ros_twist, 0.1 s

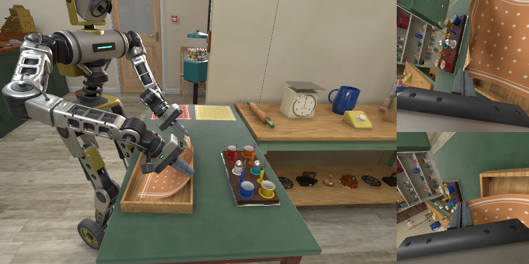R 656 -220 126, 63 40 -66, -56 -36 -75, 1. L 526 -19 125, 79 5 -61, -56 -36 -75, 2. Base. Camera 911 -690 543, -39 80 -46, 89 46 4

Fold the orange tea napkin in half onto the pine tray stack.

right_twist: {linear: {x: -0.059, y: -0.031, z: 0.007}, angular: {x: 0.00, y: 0.00, z: -0.12}}
right_gripper: {position: 0.003}
left_twist: {linear: {x: -0.037, y: -0.008, z: 0.004}, angular: {x: 0.00, y: -0.01, z: -0.11}}
left_gripper: {position: 0.000}
cmd_vel: {linear: {x: 0.000, y: 0.000}, angular: {z: 0.00}}
